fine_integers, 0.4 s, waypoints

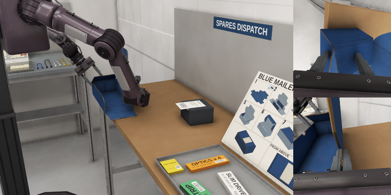R 482 -129 902, 18 96 -23, 98 -19 -5, 3. L 407 103 943, 49 -37 -79, 84 -5 54, 65. Base. Camera -239 -1513 1447, 48 81 -34, 85 -52 -3
48225,-12903,90231,-15551,-12235,-11729,264,40741,10290,94334,19059,16139,1870,6514,0,0,0

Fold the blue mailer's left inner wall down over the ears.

48178,-12669,90254,-15443,-12226,-11723,0,40468,8570,91944,21617,16916,2206,5692,-8,0,2
